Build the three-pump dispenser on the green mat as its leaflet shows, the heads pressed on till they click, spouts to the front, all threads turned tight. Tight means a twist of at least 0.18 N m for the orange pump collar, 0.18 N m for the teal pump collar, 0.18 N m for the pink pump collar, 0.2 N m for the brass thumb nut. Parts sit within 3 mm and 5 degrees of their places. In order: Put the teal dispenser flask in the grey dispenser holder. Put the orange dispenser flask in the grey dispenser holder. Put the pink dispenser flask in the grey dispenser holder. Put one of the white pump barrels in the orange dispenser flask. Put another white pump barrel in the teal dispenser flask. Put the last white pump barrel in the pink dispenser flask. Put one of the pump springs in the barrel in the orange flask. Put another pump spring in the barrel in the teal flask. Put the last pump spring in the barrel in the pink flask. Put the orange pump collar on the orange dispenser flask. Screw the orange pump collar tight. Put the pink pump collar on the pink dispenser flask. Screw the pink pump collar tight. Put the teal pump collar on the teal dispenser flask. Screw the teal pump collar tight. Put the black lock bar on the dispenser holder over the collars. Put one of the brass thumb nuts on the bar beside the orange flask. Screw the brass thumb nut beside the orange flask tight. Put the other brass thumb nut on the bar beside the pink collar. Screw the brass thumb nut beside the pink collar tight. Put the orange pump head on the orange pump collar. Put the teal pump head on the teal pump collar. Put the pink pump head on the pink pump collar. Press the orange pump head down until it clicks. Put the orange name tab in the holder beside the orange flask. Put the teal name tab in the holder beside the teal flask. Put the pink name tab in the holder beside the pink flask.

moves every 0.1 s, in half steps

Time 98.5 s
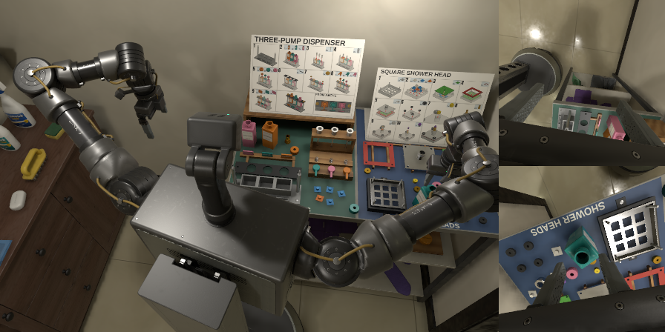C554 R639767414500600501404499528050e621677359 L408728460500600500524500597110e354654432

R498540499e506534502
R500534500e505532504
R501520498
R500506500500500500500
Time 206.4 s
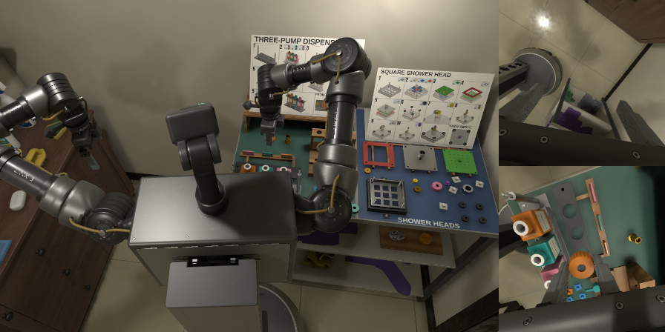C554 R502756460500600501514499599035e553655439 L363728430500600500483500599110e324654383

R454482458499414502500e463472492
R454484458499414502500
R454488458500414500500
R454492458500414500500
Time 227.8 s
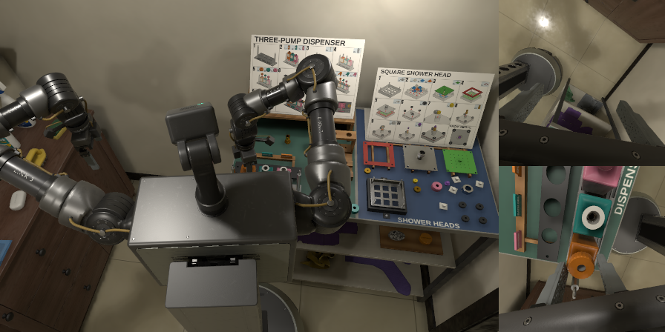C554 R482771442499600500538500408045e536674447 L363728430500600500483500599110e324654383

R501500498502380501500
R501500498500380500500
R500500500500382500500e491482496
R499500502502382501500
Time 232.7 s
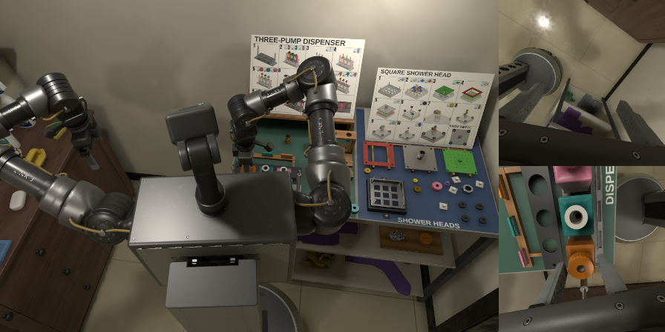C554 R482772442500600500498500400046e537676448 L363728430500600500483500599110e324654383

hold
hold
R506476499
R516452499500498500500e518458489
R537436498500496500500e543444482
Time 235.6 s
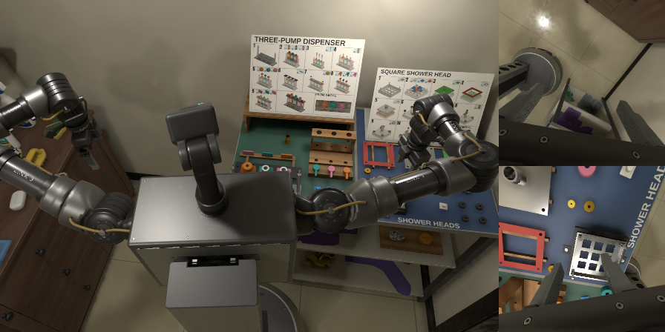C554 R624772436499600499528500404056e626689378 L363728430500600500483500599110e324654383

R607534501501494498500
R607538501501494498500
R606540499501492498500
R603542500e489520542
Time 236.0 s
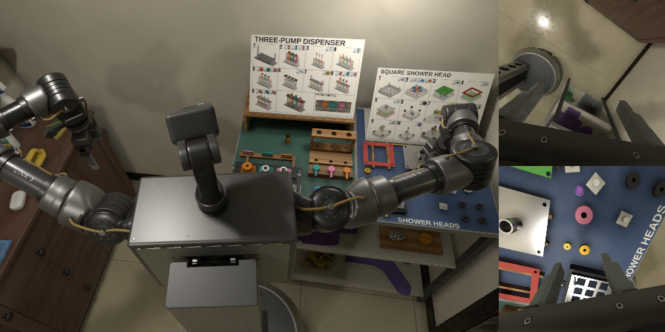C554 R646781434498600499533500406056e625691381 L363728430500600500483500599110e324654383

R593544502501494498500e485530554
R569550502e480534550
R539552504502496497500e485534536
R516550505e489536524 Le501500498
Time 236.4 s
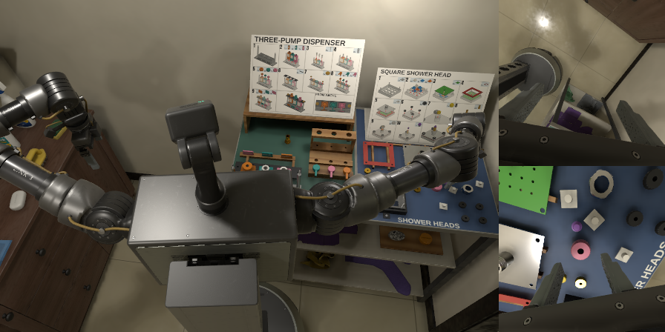C554 R659792434499600500536500407056e622698391 L363728430500600500483500599110e324653384

R506544502
R499526502
R499506502500500500500
hold
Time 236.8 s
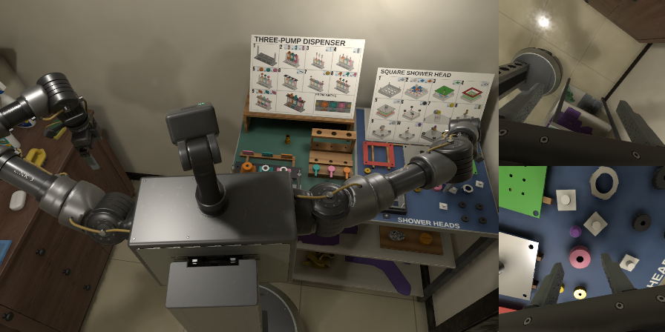C554 R660796434499600500536500407056e621702393 L363728430500600500483500599110e324654383

R499500502
hold
hold
R499516502500500500490
R498530503
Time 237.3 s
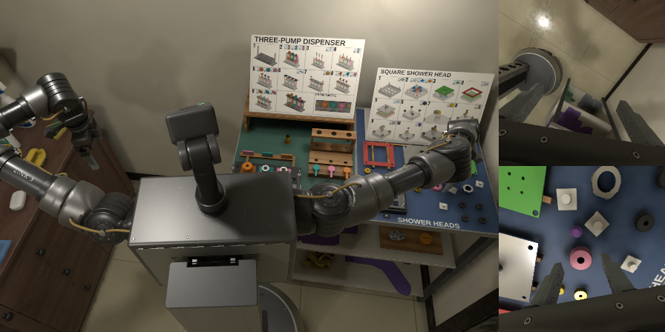C554 R659799434499600500536500407056e620703393 L363728430500600500483500599110e324654383

R498536503
R499530504
R500518500
hold
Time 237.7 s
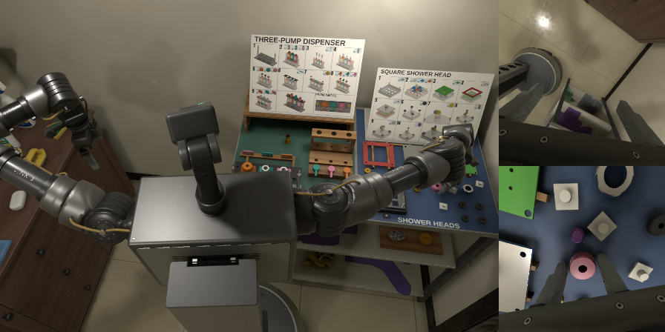C554 R659804435499600500536500407046e619707396 L363728430500600500483500599110e324654383

hold
R500498500500500500485
hold
hold
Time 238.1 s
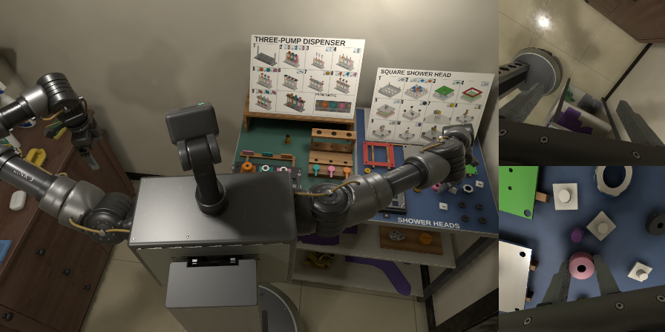C554 R659804435499600500536500407034e619707396 L363728430500600500483500599110e324654383

hold
hold
R500500500500500500496
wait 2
R500478500
R500454500
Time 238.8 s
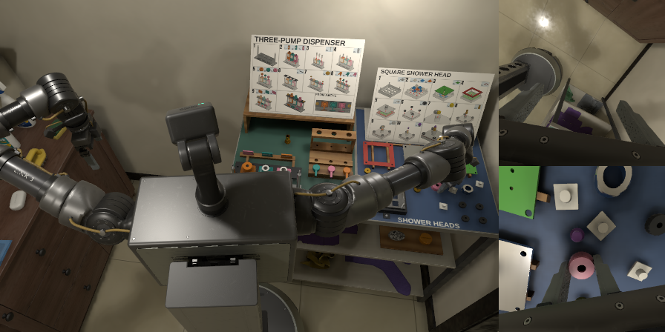C554 R659802435499600500536500407034e619706395 L363728430500600500483500599110e324654383

R498430499
R497416498500496500500
R481424498500478500500
R462438501500456500500
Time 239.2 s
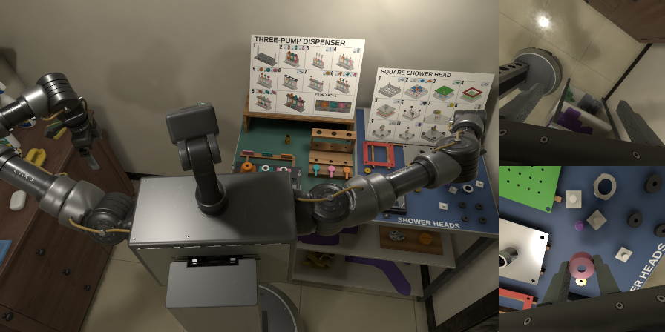C554 R658786435499600500542501409034e622697389 L363728430500600500483500599110e324654383

R434450501500436500500
R413456500499424502500
R400462500499418502500
R393468502500416500500
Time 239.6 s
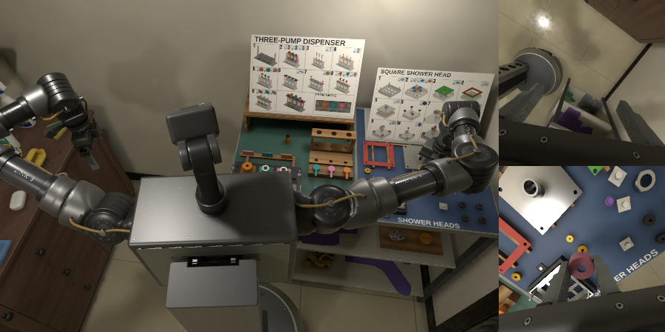C554 R641776435500600500582500443034e626693379 L363728430500600500483500599110e324654383

R390472503500414500500
R392474501499414502500
R392476501499416504500e497482508
R390480503499416504500e493476520
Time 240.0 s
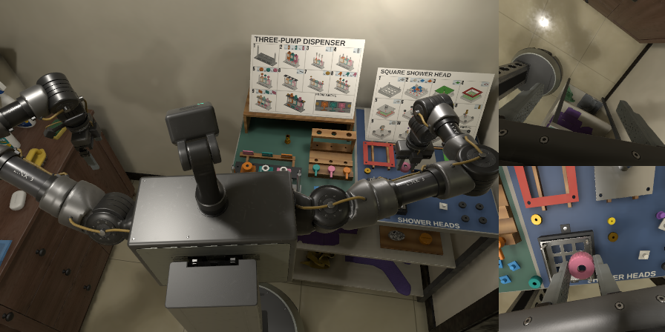C554 R621771435501600500600499496034e626691378 L363728430500600500483500599110e324654383

R389480501499414502500e490478530
R388482499499416502500e488480536
R387482500499416502500e484474545
R386484502499414502500e475460556
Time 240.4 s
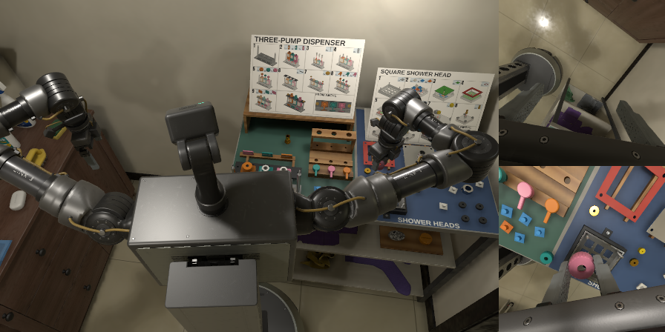C554 R595766436501600500579499562034e623686385 L363728430500600500483500599110e324654383

R389484501499416502500e468454563
R389484501498416503500e465458566
R387486500498414503500e455462574
R384488501499414502500
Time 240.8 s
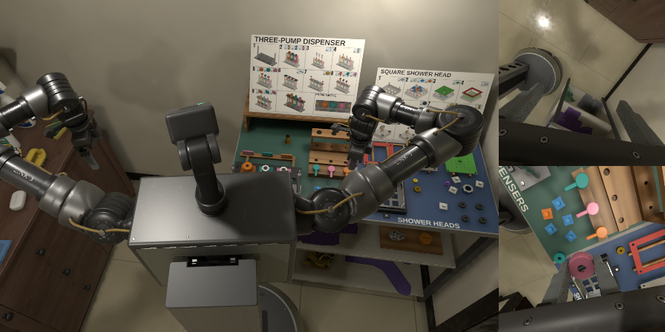C554 R574763436500600500534500594034e615677399 L363728430500600500483500599110e324654383

R386488502499416502500
R387488500499416502500
R387488500499416502500
R387490500499416502500e414470578
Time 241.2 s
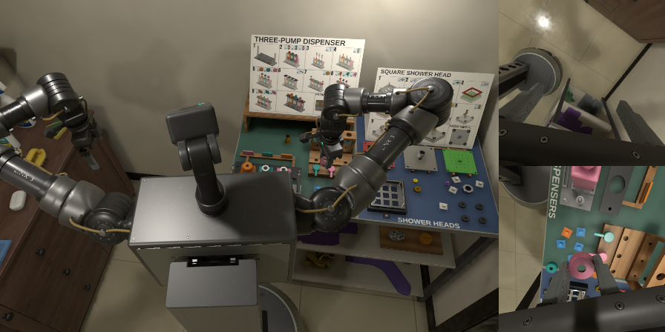C554 R547760437501600501464500593034e600670417 L363728430500600500483500599110e324654383

R389490501499416502500e409472572
R390490500499416502500e405478566
R397492500499422502500e407486558
R410496500500432503500e416490545
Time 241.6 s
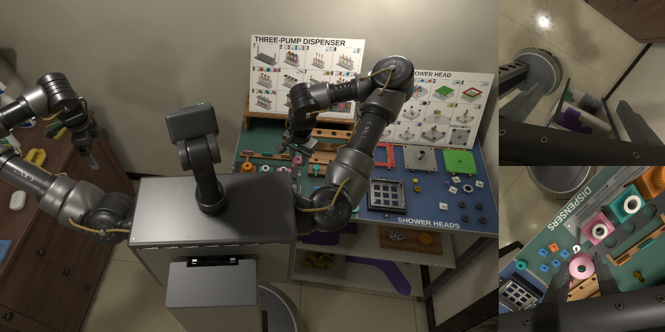C554 R524758437500600500417500555034e580665432 L363728430500600500483500599110e324654383

R437502500502452501500e440494530
R464506501500472500500
R486504499499488502500
hold
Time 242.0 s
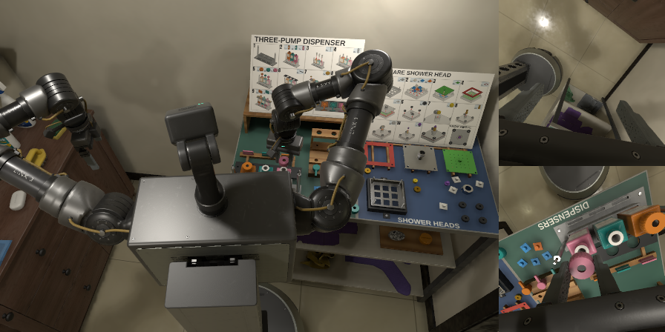C554 R514759437500600500406500533034e571664437 L362728430500600500483500599110e324654383

hold
hold
R500504500494500501500
R500510500489500504500
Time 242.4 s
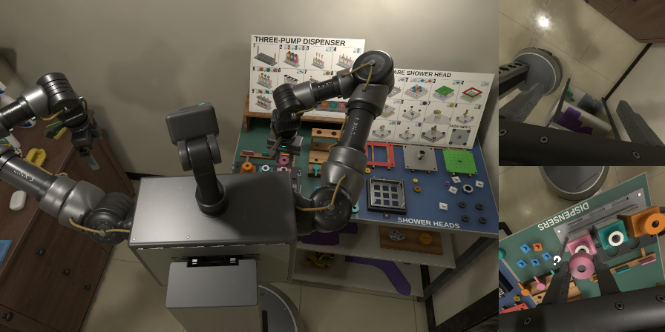C554 R515759437499600498406499533034e571665436 L363728430500600500483500599110e324654383

R502514501482500507500
R503516502477500508500
R503520502473500510500
R500520503470500510500
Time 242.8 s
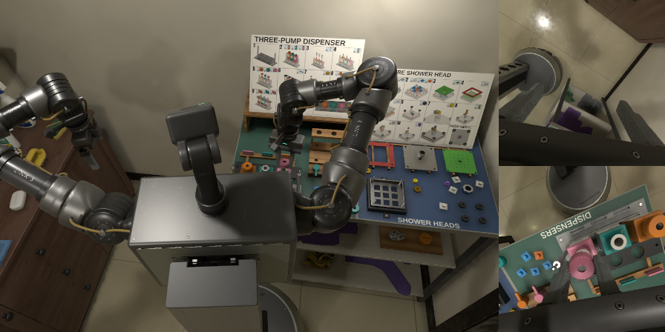C554 R515762438494599485406499533034e575671437 L363728430500600500483500599110e324654383

R500518503473500510500
R500516503476500509500
R502512501481500506500
R500508500488500503500
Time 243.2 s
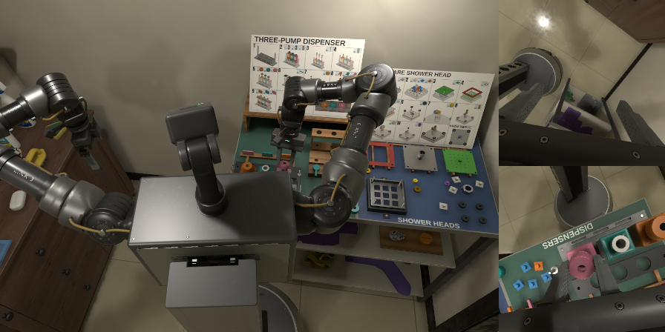C554 R515766438487592464406499533034e576677438 L363728430500600500483500599110e324654383

R500508500493500502500
R500510500
R500508497
R499502494
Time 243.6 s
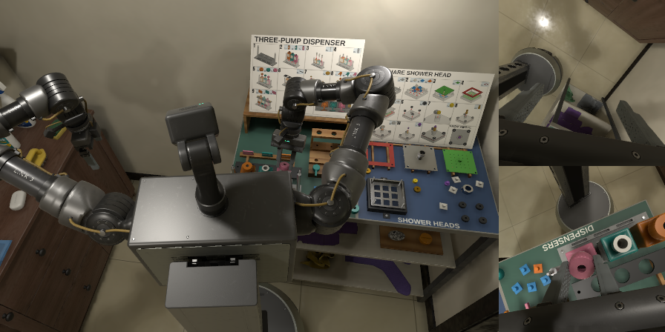C554 R515768438486591461406499533034e576679438 L363728430500600500483500599110e324654383

R498500493
R498500496503500500500
R500502497516500495500
R500502497530500490500
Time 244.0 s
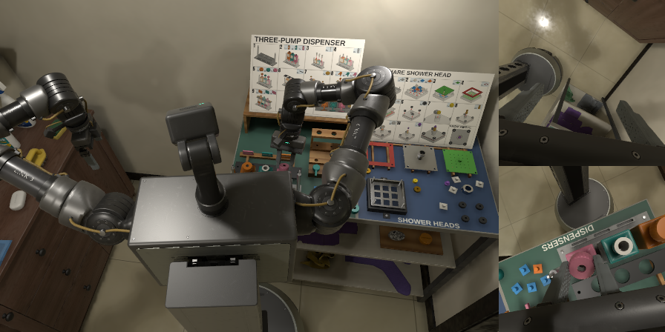C554 R515768437487592463406499533034e576678438 L363728430500600500483500599110e324654383

R500504497534500488500
R500504500534500488500e479476504
R500504500534500488500
R500504500533500490500
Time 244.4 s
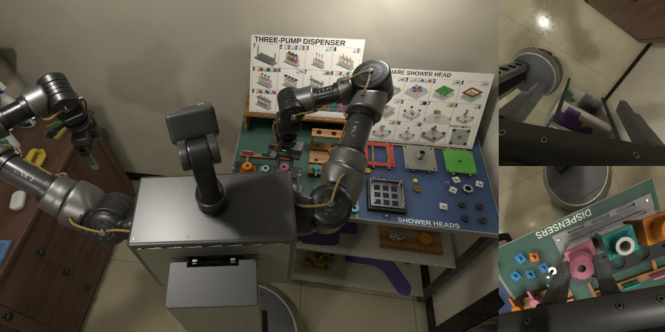C554 R515769437496600491406499533034e572674439 L363728430500600500483500599110e324654383

R500504500520500493500
hold
hold
hold
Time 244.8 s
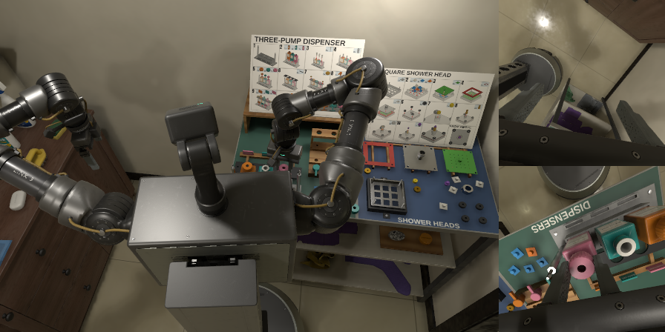C554 R515769437500600500406500533034e569673440 L363728430500600500483500599110e324654383

hold
R499502502500506500500
R499502502500536500500
R500502500500570500500
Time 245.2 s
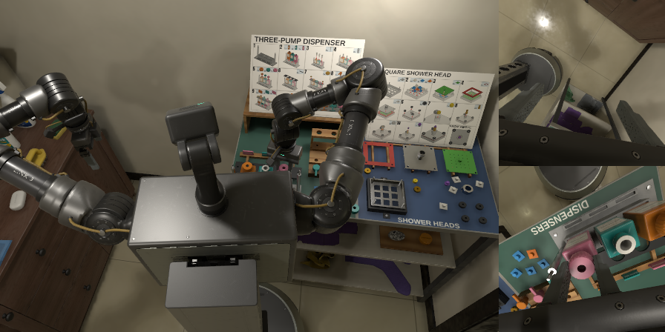C554 R515770437500600500410500543035e569673440 L363728430500600500483500599110e324654383

R500500500499596502500e504502498
R500500500499612502500
R500500500499618502500
R500500500500620500500e503500500
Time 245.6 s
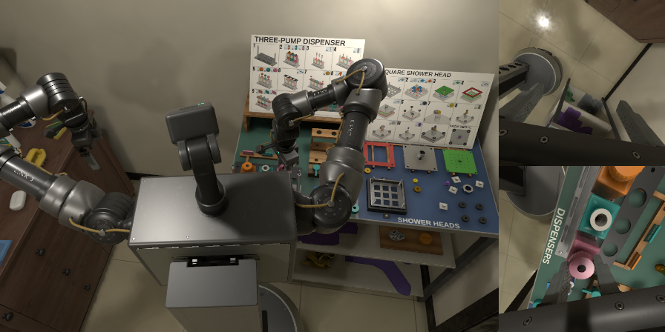C554 R515770437500600499467500594035e570674440 L363728430500600500483500599110e324654383

R498502499500620500500
R498502499500620500500e500498500
R500500500500620500500
R500500500499620502500
